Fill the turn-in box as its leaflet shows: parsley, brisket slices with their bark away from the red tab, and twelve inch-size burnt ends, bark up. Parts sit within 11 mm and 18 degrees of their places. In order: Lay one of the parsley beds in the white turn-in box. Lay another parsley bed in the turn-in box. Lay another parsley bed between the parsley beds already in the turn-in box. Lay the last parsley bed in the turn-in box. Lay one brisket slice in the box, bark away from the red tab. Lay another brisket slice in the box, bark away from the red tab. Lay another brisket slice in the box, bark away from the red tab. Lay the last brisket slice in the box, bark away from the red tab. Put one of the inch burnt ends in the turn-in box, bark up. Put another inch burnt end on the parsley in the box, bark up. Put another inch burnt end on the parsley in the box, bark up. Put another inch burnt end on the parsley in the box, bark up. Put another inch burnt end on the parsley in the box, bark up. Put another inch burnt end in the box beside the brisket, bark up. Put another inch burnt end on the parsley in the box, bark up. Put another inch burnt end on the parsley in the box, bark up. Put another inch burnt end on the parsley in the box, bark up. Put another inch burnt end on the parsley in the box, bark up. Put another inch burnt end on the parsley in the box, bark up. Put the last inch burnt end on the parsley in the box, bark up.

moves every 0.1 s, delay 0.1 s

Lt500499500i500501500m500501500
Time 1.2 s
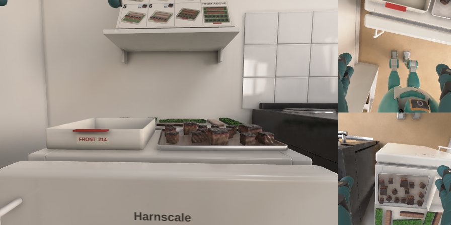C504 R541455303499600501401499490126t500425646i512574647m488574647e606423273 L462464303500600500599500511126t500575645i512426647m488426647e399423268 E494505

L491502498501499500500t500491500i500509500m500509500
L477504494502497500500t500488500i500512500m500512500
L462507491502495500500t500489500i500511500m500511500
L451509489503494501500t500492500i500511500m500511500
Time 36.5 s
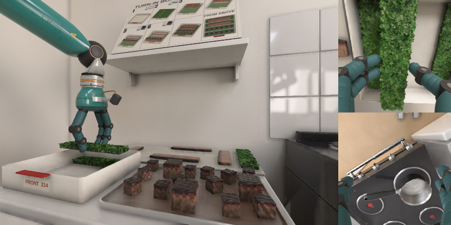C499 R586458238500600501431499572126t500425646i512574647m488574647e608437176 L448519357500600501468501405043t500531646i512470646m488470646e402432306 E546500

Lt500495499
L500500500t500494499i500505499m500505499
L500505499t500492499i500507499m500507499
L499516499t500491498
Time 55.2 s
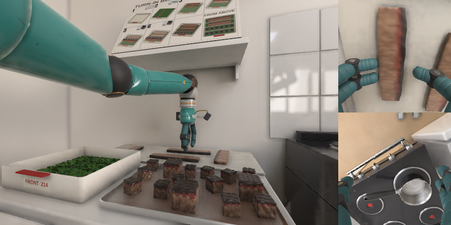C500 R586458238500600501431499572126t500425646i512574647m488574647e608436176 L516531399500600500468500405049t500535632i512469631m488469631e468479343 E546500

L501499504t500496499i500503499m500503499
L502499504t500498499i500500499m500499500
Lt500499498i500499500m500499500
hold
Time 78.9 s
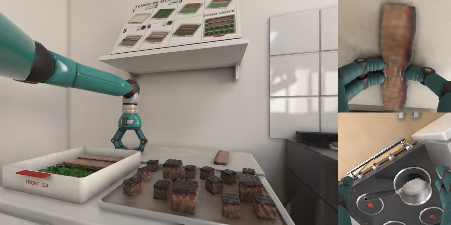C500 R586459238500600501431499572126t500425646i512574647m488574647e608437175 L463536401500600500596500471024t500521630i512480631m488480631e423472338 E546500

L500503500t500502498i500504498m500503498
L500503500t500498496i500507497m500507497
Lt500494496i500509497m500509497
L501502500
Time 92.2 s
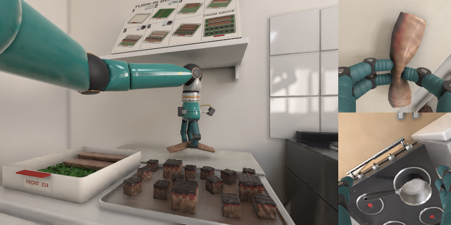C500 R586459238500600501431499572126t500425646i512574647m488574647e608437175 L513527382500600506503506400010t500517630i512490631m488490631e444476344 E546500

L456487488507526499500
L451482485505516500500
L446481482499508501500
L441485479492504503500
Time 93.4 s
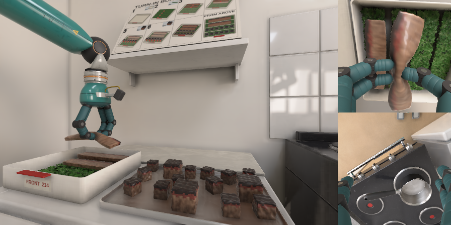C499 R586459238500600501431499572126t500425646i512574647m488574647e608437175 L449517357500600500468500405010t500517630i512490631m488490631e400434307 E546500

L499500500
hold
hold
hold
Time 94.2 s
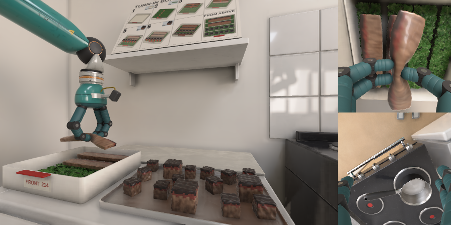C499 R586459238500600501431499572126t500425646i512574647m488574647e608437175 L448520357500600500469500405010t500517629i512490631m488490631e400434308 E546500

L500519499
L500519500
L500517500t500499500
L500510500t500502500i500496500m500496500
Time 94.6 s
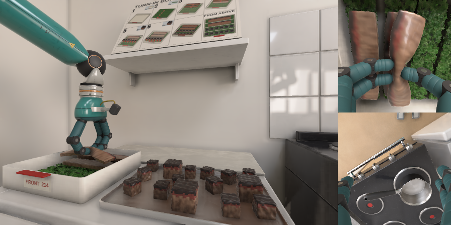C500 R586459238500600501431499572126t500425646i512574647m488574647e608437175 L448529357500600500468500405010t500517630i512490631m488490631e401436311 E546500

L500503500t500509502i500487501m500487501
Lt500512501i500484500m500484500
Lt500511500i500484499m500484499
L500500500t500508499i500489498m500489498
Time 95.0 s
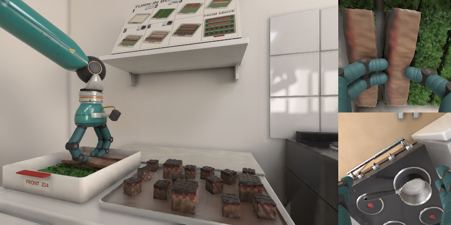C500 R586459238500600501431499572126t500425646i512574647m488574647e608437175 L448530357500600500469500405033t500527631i512477631m488477631e401436311 E546500

Lt500504500i500495500m500495500
Lt500501500i500499500m500499500
Lt500498499
Lt500498499
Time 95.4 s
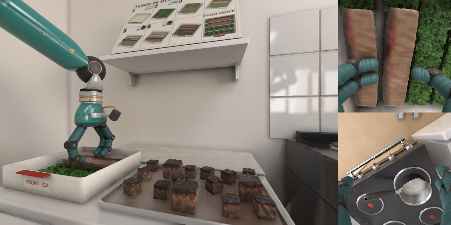C500 R586459238500600501431499572126t500425646i512574647m488574647e608437175 L448530357500600500469500405043t500530630i512471630m488470631e401436311 E546500

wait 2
L500488500
L500476500
L500472500
L500475500
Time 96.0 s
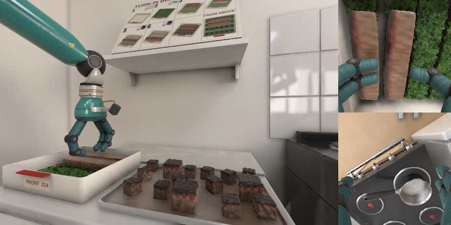C500 R586459238500600501431499572126t500425646i512574647m488574647e608437175 L448523357500600500469500405043t500530630i512471630m488470631e401434308 E546500

L500485500
hold
hold
hold
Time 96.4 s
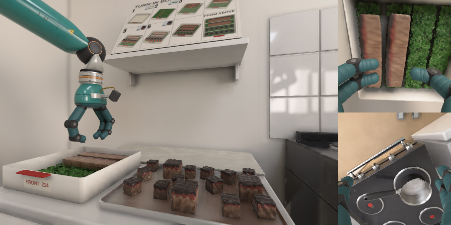C500 R586459238500600501431499572126t500425646i512574647m488574647e608437175 L448518357500600500468500405043t500530630i512471630m488470631e400433306 E546500

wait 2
Lt500505506i500495506m500495506
Lt500517514i500481514m500481514
Lt500530516i500466516m500466516
Lt500535510i500463509m500463509
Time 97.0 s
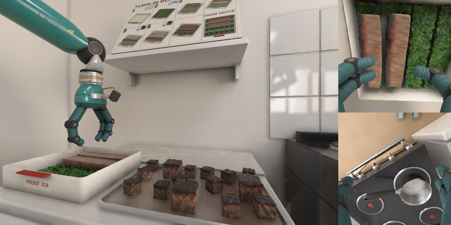C500 R586459238500600501431499572126t500425646i512574647m488574647e608437175 L448518357500600500468500405078t500546643i512452644m488452644e400433306 E546500

Li500475503
Lt500516499m500488499
Lt500508499i500496500
hold
B499500500
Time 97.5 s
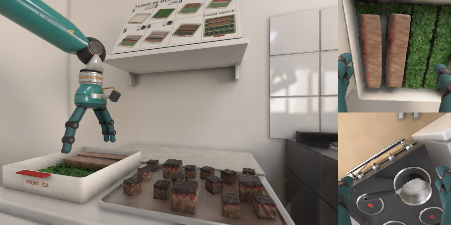C500 R586459238500600501431499572126t500425646i512574647m488574647e608437175 L448518357500600500468500405126t500575646i512426647m488426646e400433306 E546500

B490499502
B477498504
B467498505
L497498497 B468498504
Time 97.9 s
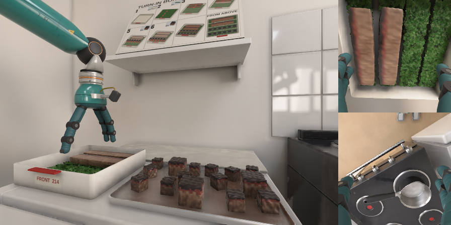C499 R586459238500600501431499572126t500425646i512574647m488574647e609437177 L448518357500600500468500405126t500576646i512426647m488426646e402433308 E546500

B480499503
hold
hold
hold
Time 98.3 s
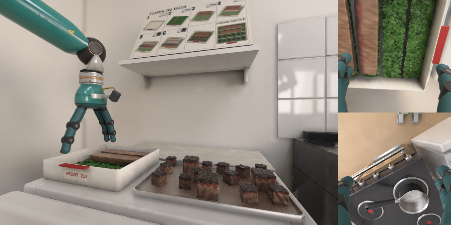C500 R586459238500600501431499572126t500425646i512574647m488574647e608436175 L448518357500600500468500405126t500576646i512426647m488426646e400433306 E546500

hold
hold
hold
hold
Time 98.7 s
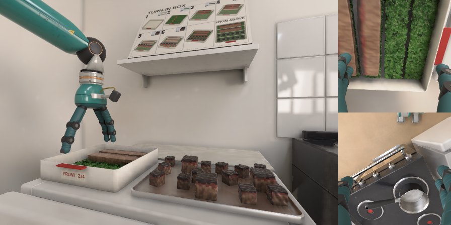C499 R586459238500600501431499572126t500425646i512574647m488574647e608437175 L448518357500600500468500405126t500576646i512426647m488426646e400433307 E546500

L514500497t500495500i500505500m500506501
L528500492t500488500i500512500m500513501
L538500489m500512500
L543500489t500491499i500510499m500510499
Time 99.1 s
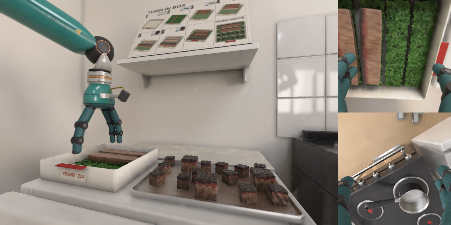C499 R586459238500600501431499572126t500425646i512574647m488574647e608437175 L459518354500600500468500405112t500565646i512436647m488437647e402436312 E546500

L545500488t500493499i500511499m500510499
L546500487t500494500i500511500m500511500
L546500487t500494500i500512500m500512500
L546499488t500493500i500511500m500511500
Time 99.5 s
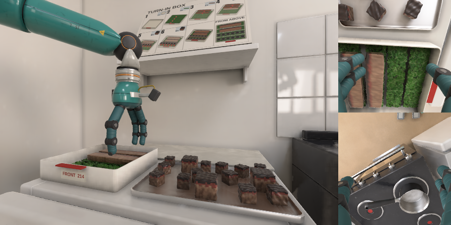C500 R586459238500600501431499572126t500425646i512574647m488574647e608437175 L481518348499600500468500405089t500557646i512450647m488451647e409449325 E546500

L545496488t500492500i500505500m500505500
L545492488t500492500i500505500m500504500
L544488488500501500500t500491500e542529526
L544485488t500501500i500503500m500503500e547522521
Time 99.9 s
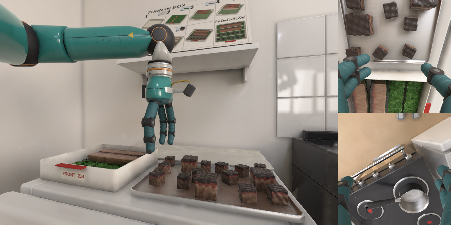C500 R586459238500600501431499572126t500425646i512574647m488574647e608436175 L498514343500600500468500405075t500548646i512456647m488456647e425466338 E546500

L543483488t500497500i500507500m500507500
L541482489t500497500i500501500m500501500e547507512
L541481489t500497500i500501500m500501500e544492507
L541481488t500498500i500497500m500497500e541482503
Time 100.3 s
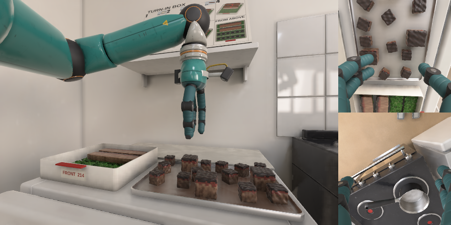C500 R586458238500600501431499572126t500425646i512574647m488574647e608437176 L519505338499600500468500405069t500545646i512459647m488459647e446469344 E546500

L542481488t500499500e540480500
L541482489e540479497
L535484491e535480495
L527487493e524484495
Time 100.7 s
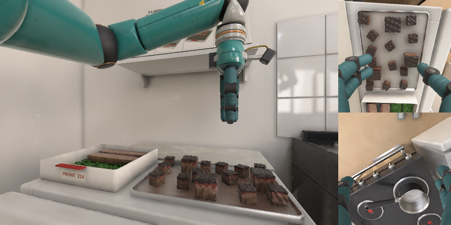C499 R586459238500600501431499572126t500425646i512574647m488574647e608437175 L535498333499600500468500405071t500545646i512457647m488457647e463460343 E546500

L514494496e512491497
L504498499e503497499
Le498499500
hold
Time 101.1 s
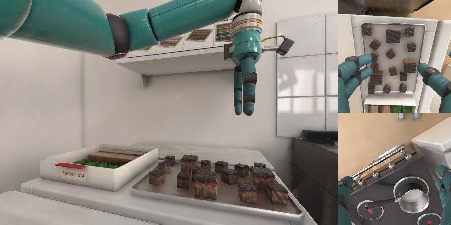C500 R586458238500600501431499572126t500425646i512574647m488574647e608437175 L538496332500600500468500405071t500545646i512457647m488457647e467457342 E546500

L501502501500501500500t500496500i500504500m500504500
L507510506500502500500t500488500i500512500m500512500
L513519513500503500500i500512500m500512500
L520530522500504500500t500488500i500512500m500512500
